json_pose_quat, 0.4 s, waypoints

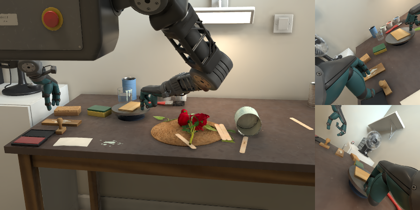R 604 -96 55, 20 41 -89, 39 80 45, 0, tips 21 44 80, 17 47 124, 6 43 75, -10 40 66. L 416 223 116, 1 -1 -100, -100 -7 -1, 44, tips 15 -17 124, 24 -76 125, 6 -77 125, -10 -40 66. Base. Camera -791 -404 502, 94 17 -29, 17 -99 -2
{"right": {"position": [0.604, -0.096, 0.055], "rotation": [0.054, 0.220, 0.947, 0.227], "gripper": 0.000, "thumb": [0.021, 0.044, 0.080], "index": [0.017, 0.047, 0.124], "middle": [0.006, 0.043, 0.075], "ring": [-0.010, 0.040, 0.066]}, "left": {"position": [0.416, 0.223, 0.116], "rotation": [0.001, -0.731, 0.682, -0.005], "gripper": 0.044, "thumb": [0.015, -0.017, 0.124], "index": [0.024, -0.076, 0.125], "middle": [0.006, -0.077, 0.125], "ring": [-0.010, -0.040, 0.066]}, "base": [0.000, 0.000, 0.000]}

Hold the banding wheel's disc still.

{"right": {"position": [0.607, -0.099, 0.052], "rotation": [0.054, 0.220, 0.948, 0.225], "index": [0.017, 0.044, 0.123]}, "left": {"index": [0.023, -0.076, 0.125], "ring": [-0.010, -0.040, 0.065]}}
